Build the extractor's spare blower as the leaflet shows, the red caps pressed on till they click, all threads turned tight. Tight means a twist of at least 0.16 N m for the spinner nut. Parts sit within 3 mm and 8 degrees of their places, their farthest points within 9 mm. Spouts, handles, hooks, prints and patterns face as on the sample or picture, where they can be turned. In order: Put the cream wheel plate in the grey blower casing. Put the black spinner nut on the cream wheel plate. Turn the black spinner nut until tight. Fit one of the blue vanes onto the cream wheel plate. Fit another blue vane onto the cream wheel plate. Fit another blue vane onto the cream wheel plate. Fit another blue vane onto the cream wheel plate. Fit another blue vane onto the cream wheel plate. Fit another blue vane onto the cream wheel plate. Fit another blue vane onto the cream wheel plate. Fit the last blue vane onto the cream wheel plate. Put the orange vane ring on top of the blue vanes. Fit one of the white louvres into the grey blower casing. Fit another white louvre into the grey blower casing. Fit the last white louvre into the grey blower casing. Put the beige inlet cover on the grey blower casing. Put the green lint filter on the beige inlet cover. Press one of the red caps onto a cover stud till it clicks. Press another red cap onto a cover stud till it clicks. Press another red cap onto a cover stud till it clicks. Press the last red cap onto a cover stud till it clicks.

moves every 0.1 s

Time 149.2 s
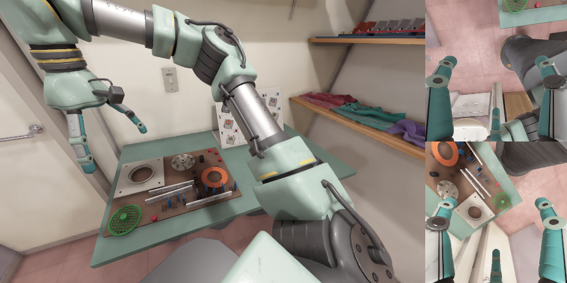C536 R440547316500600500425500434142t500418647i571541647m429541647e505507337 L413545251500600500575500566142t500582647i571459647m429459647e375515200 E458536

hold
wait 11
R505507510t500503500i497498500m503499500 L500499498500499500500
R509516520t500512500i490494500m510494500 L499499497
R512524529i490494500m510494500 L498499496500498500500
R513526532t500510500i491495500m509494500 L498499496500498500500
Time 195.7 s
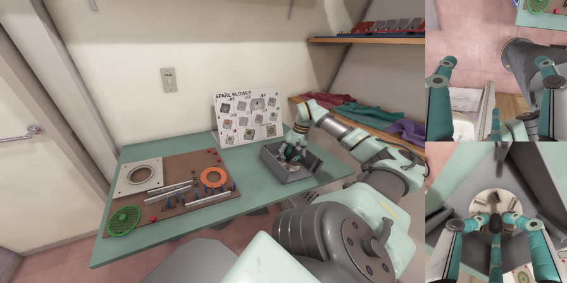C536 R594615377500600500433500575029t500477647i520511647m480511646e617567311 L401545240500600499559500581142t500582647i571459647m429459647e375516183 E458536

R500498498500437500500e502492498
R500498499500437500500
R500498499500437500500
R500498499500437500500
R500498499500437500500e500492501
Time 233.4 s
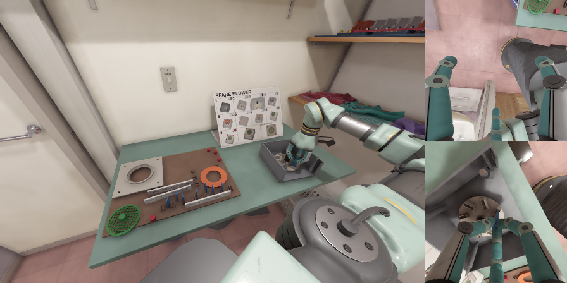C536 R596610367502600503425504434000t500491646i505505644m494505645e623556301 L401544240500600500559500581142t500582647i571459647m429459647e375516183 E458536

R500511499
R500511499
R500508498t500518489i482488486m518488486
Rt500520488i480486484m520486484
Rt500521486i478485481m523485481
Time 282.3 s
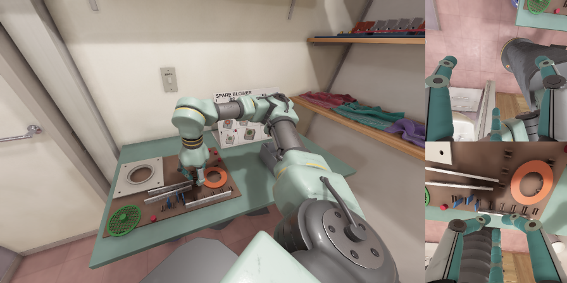C536 R484598331500600501600500494023t500480647i517510646m483510646e552546357 L402544240500600500559500581142t500582647i571459647m429459647e375516183 E458536

R440506476
R443514478
R449523480500500500500
R464529486
R480529492
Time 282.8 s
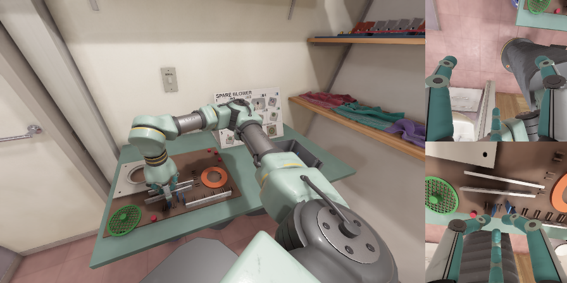C536 R463605323501600500600499495023t500480647i517510646m483510646e524551357 L402544240500600500559500581142t500582647i571459647m429459647e375516183 E458536

R493519497
hold
hold
hold
hold
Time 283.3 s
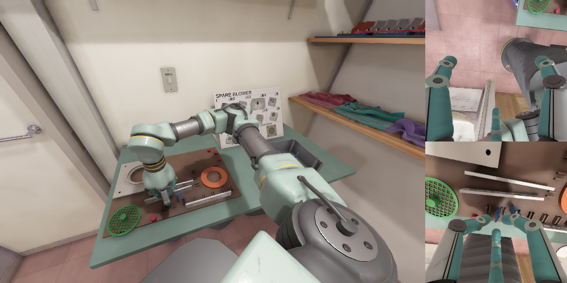C536 R461610323500600500600500495023t500480647i517510646m483510646e522554357 L402544240500600500559500581142t500582647i571459647m429459647e375516183 E458536

hold
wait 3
R502499499
R502500500
hold
hold
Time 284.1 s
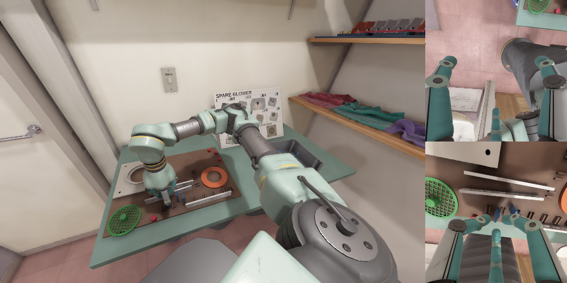C536 R461611323500600500600500495023t500480647i517510646m483510646e522554357 L402544240500600500559500581142t500582647i571459647m429459647e375516183 E458536

R502499500
hold
hold
R502506499
R503514499500499500500
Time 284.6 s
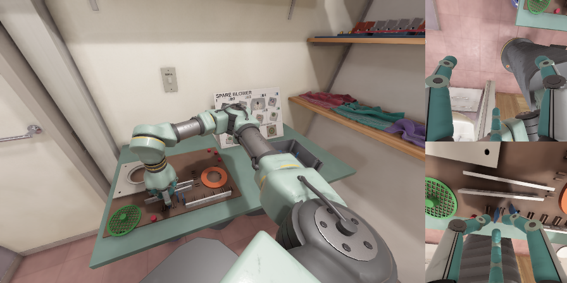C536 R461612323500600500600500495023t500480647i517510646m483510646e522554357 L402544240500600500559500581142t500582647i571459647m429459647e375516183 E458536

R503518499
R502515499
R501508500
hold
hold
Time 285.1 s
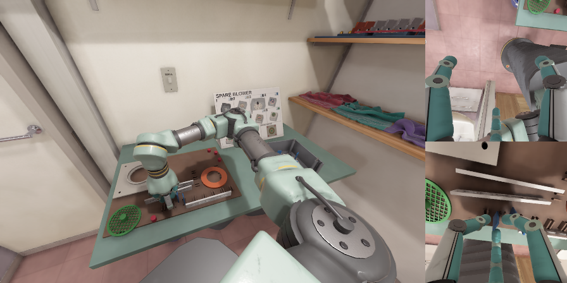C536 R461617323500600500600500496023t500480647i517510646m483510646e523558357 L402544240500600500559500581142t500582647i571459647m429459647e375516183 E458536

R501499499
hold
Rt500504500i497498500m502498500
Rt500505500m503498500
Rt500505500i497498500
Rt500505500i496498500m503498500
Rt500505500i496498500m503498500
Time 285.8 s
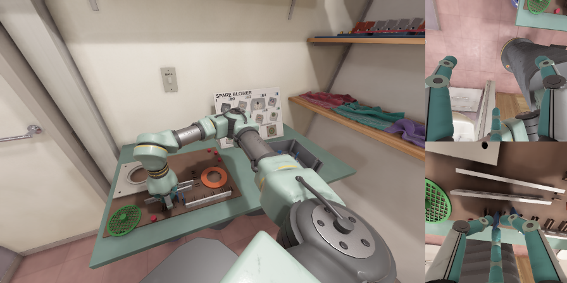C536 R461617323500600500600500496015t500486647i514508646m486508646e523558357 L402544240500600500559500581142t500582647i571459647m429459647e375516183 E458536

Rt500505500i496498500m503498500
Rt500505500i496497500m503498500
Rt500501500i496497500m504498500
Rt500504498i495496497m505497498
Rt500513492i484490489m516491490
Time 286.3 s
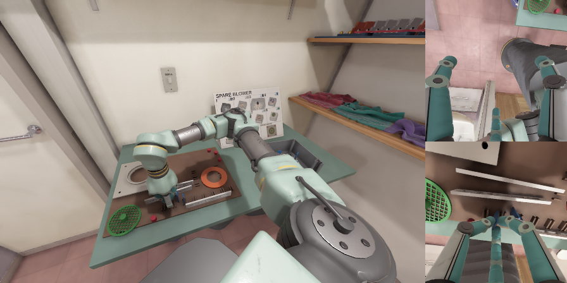C536 R461617323500600500600500496007t500489647i509506647m489507647e523558357 L402544240500600500559500581142t500582647i571459647m429459647e375516183 E458536

Rt500522486i477486481m523486482
Rt500523485i478485481m522485481
Rm519485484
Ri480484483m521486482
Ri478485482
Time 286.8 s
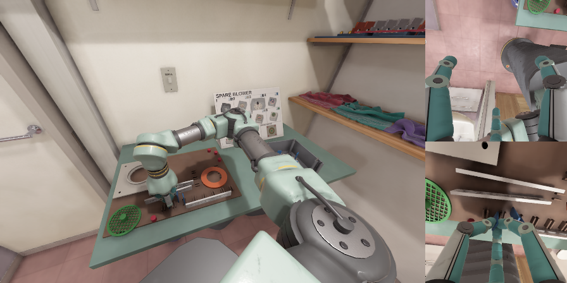C536 R461617323500600500600500496000t500492646i505506644m494506644e523558357 L402544240500600500559500581142t500582647i571459647m429459647e375516183 E458536

hold
hold
R502485500m521485483
R503471501500501500500
R510455505500508500500
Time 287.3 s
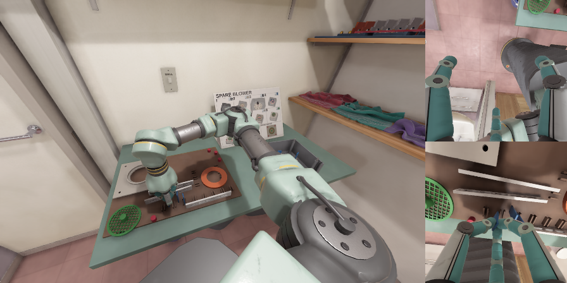C536 R462613323500600500600500495000t500492646i505506644m494506644e523555357 L402544240500600500559500581142t500582647i571459647m429459647e375516183 E458536

R520449509500516500500
R532452515500523500500
R543460521500526500500
R551473525500527500500
R555482528500527500500
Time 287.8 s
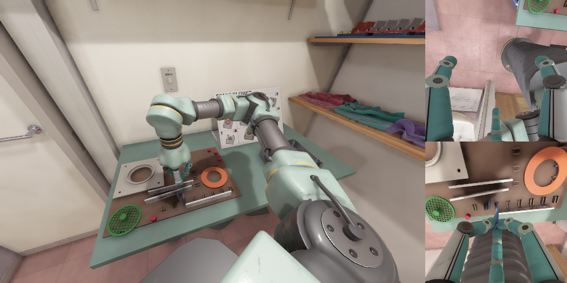C536 R476594330500600500593500463000t500492646i505506644m494506644e540545358 L402544240500600500559500581142t500582647i571459647m429459647e375516183 E458536

R557490528500527500500
R558492529500528500500
R558494528500528499500
R558495528500528499500
R557496528500527499500
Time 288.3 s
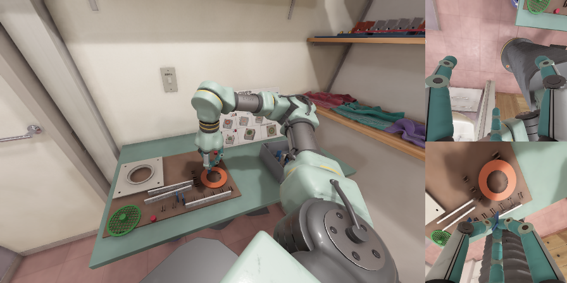C536 R501591343500600500569500428000t500492646i505506644m494506644e570547352 L402544240500600500559500581142t500582647i571459647m429459647e375516183 E458536

R557495529500527500500
R557495529500527500500
R558495528500527499500
R557495528500528499500
R557495527500528499500
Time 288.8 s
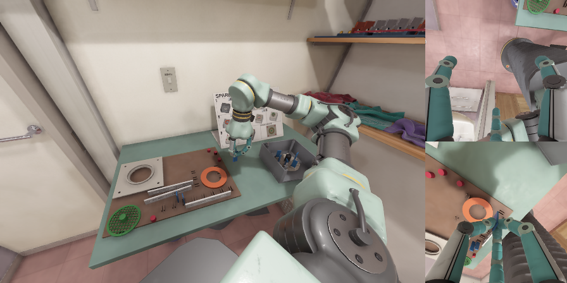C536 R527589356499600499533499405000t500492646i505506644m494506644e593550340 L401544240500600500559500581142t500582647i571459647m429459647e375516183 E458536

R557495528501528499500
R557495528501527499500
R557495528501527499500
R557495528500527499500
R557495527500527499500
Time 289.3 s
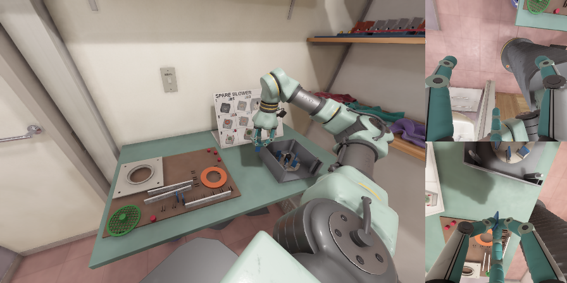C536 R553588369500600499490499401000t500492646i505506644m494506644e605554329 L401544240500600500559500581142t500582647i571459647m429459647e375516183 E458536

R557496527500528499500
R556498527501528499500
R556502528501528499500
R554510527501527499500e506496493 Le500500500
R551520524501527499500e505496493
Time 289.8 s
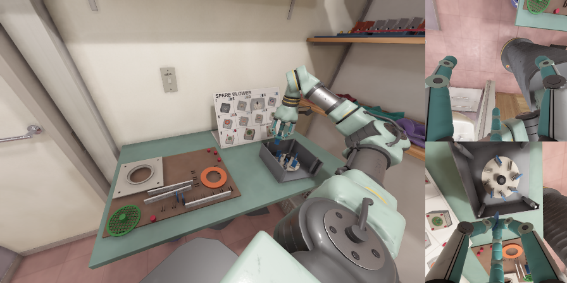C536 R579589382500600499449499414000t500492646i505506644m494506644e609554324 L401544240500600500559500581142t500582647i571459647m429459647e375516183 E458536

R541534519501526500500
R529543514501523500500
R516543507501516500500
R507534502
R501519499
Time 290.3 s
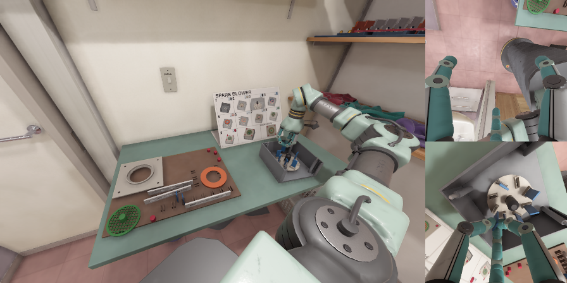C536 R591604388500600499425499433000t500492646i505506644m494506644e611555321 L401544240500600500559500581142t500582647i571459647m429459647e374516183 E458536

hold
R499500498
hold
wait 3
R500498499
R500499499
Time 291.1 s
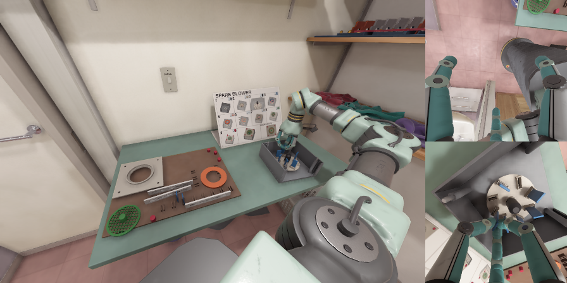C536 R591608388500600500425500434000t500492646i505506644m494506644e612555321 L401544240500600500559500581142t500582647i571459647m429459647e375516183 E458536

R500503500501500500500
R500507500502500499500
R500510500
R500511499
R500512499
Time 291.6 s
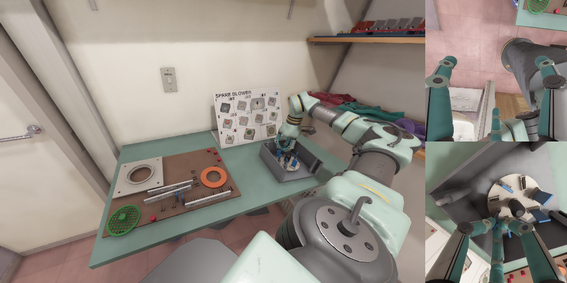C536 R591611389501600502425502434000t500492645i505506644m495506644e612556321 L401544240500600500559500581142t500582647i571459647m429459647e375516183 E458536

R500512499
R500509499
R500507499500500500500t500521487
hold
hold
R501503500t500516491i483488487m516489488
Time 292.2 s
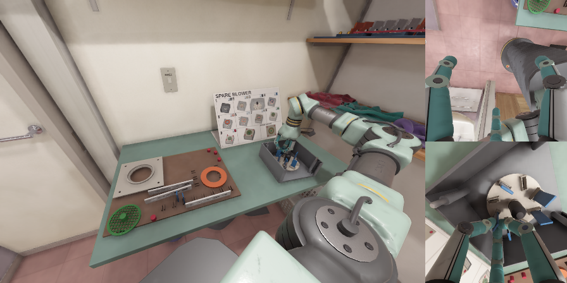C536 R591613389501600503425502434000t500492645i505506644m495506643e612556321 L401544240500600500559500581142t500582647i571459647m429459647e375516184 E458536

R501499500t500506497i494496496m506496496
R500499500t500499500i501500500m499500500
R500498499t500498500i502501500m498501500
R499493499t500497500i502501500m497501500
R500485498t500497500i502501500
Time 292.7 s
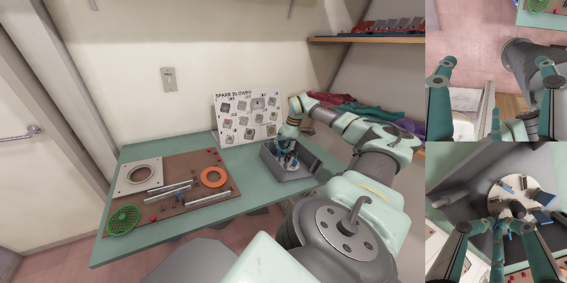C536 R591613389501600502425502434005t500489646i507507645m492508644e612556320 L401544240500600499559500581142t500582647i571459647m429459647e375516183 E458536

R500478498m499500500
R500475498
R500481499t500497500i503500501m498500501
Ri504500502m496500502
Rt500497501i505500502m495501502
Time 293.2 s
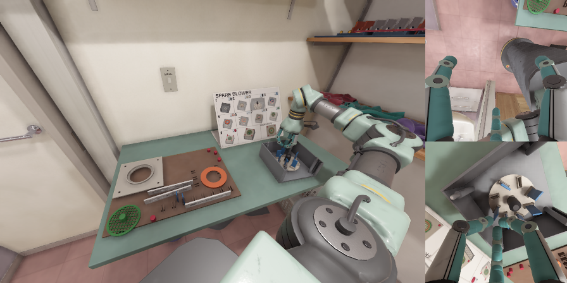C536 R591605389501600502425502434010t500486646i510508645m491508644e612555321 L401544240500600500559500581142t500582647i571459647m429459647e375516183 E458536

hold
R500498498m497501501
R498496497500499500500t500496500i505502500m495502501
R492487494500495500500t500494500i506503500m494502501
R482479490500489500500t500495500i505503500
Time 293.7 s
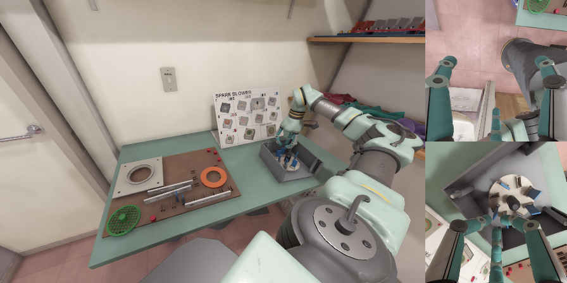C536 R591604388501600502426502433022t500481647i516509646m484510647e612554321 L401544240500600500559500581142t500582647i571459647m429459647e375516183 E458536

R466479482500480500500e499500503
R452485476500473499500m499501500e498502505
R443493471499468499500
R441497470499467499500
R441501469499466500500
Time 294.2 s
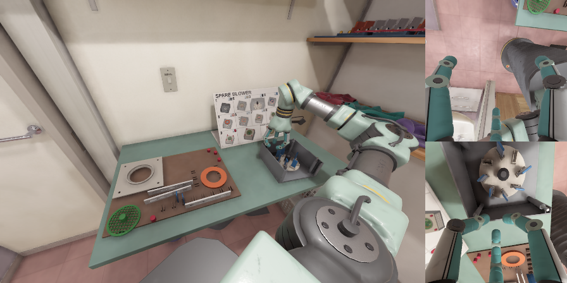C536 R570598379501600502459502409028t500478647i519511646m481511647e611554323 L401544240500600500559500581142t500582647i571459647m429459647e375516183 E458536

R441501470499466500500
R441501470499467501500
R441501470499467500500
R441502469499467500500
R441502469499467500500
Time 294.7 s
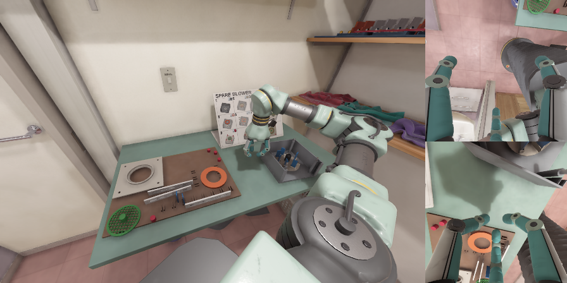C536 R543600366501600501510501401028t500478647i519511647m481511647e603554331 L401544240500600499559500581142t500582647i571459647m429459647e375516183 E458536

R441501470499467501500
R441501470499467501500e461498531 Le500500502
R441501469499467500500
R441501469500467500500
R442501469500466500500
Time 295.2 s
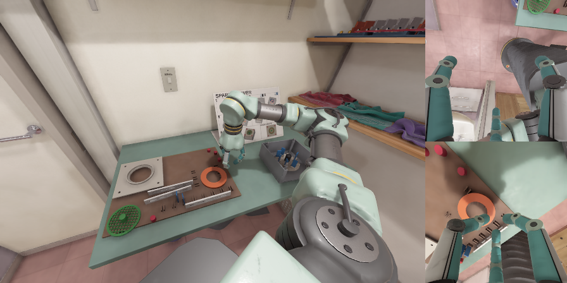C536 R519601354501600501554500416028t500478647i519511647m481511647e585553345 L401544240500600499559500581142t500582647i571459647m429459647e375516183 E458536

R442501470499467501500
R442501470499467501500
R441502470499467501500
R442502470500467500500
R442503470500467500500
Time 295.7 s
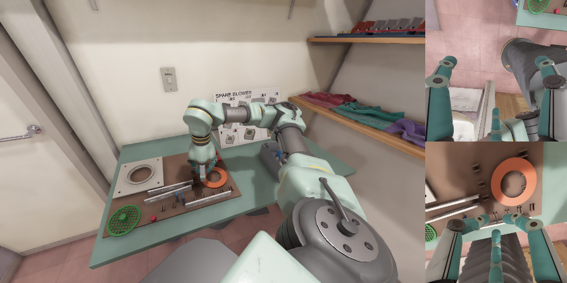C536 R493602341500600500589500455028t500478647i519511647m481511647e557553356 L402544240500600500559500581142t500582647i571459647m429459647e375516183 E458536

R443506471500467501500
R446512472499468501500
R460518478499474501500
R475521486500482500500
R490515494500491501500
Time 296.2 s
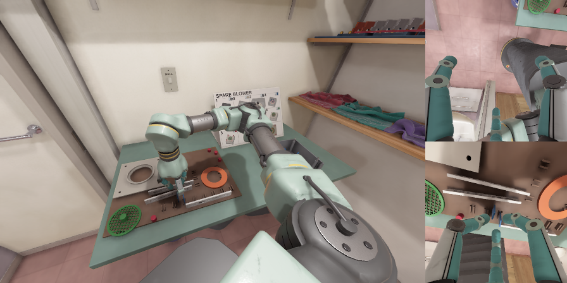C536 R469608330501600500600499502028t500478647i519511647m481511647e533555358 L402544240500600500559500581142t500582647i571459647m429459647e376516183 E458536

R497507498
R501501499
hold
hold
hold
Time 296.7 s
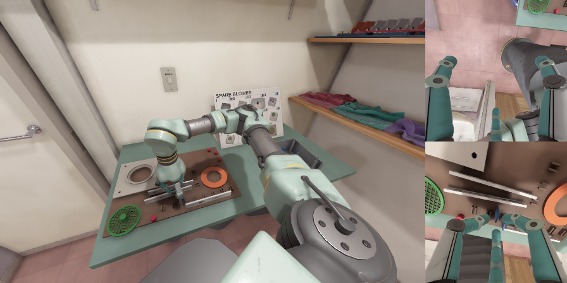C536 R468610329500600500600500505028t500478647i519511647m481511647e532556358 L402544240500600500559500581142t500582647i571459647m429459647e375516183 E458536

hold
R501499500
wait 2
R502507500
R502514500
R502518499
